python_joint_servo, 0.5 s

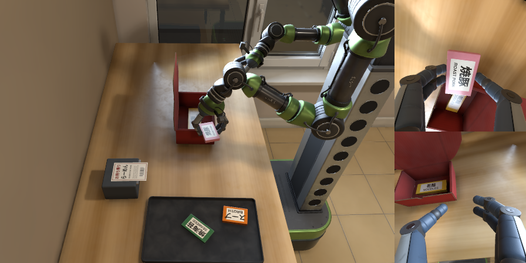R joints -4 -46 140 50 -53 66, 344 -139 148, 72 2 -70, -6 -99 -9, 47, tips 0 -33 145, 12 32 146, -12 32 147. L joints -15 -6 123 -19 -82 -155, 458 161 122, -1 2 -100, 97 25 0, 50, tips 0 35 145, 12 -32 146, -12 -33 146. Torso joints 659. Base. Camera 568 947 928, -6 -69 -72, -100 5 3
right.servo_j([-0.069, -0.806, 2.441, 0.870, -0.930, 1.147])
right.gripper.move(0.047)
right.move_thumb(0.000, -0.033, 0.145)
right.move_index(0.012, 0.032, 0.146)
right.move_middle(-0.012, 0.032, 0.147)
left.servo_j([-0.258, -0.102, 2.145, -0.335, -1.427, -2.701])
left.gripper.move(0.050)
left.move_thumb(0.000, 0.035, 0.145)
left.move_index(0.012, -0.032, 0.146)
left.move_middle(-0.012, -0.033, 0.146)
torso.move(0.659)
base.move(0.000, 0.000, 0.000)

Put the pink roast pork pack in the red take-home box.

right.servo_j([-0.068, -0.806, 2.441, 0.872, -0.931, 1.145])
right.gripper.move(0.048)
left.servo_j([-0.553, 0.103, 1.897, -0.329, -1.382, -2.685])
left.gripper.move(0.036)
left.move_thumb(0.000, 0.028, 0.144)
left.move_index(0.012, -0.026, 0.146)
left.move_middle(-0.012, -0.027, 0.146)
